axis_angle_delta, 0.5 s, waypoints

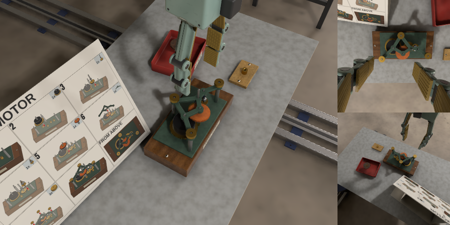R 853 373 295, 0 0 -100, -99 14 0, 90. Camera 1309 573 834, -50 -30 -81, -51 86 0

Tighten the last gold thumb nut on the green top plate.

done
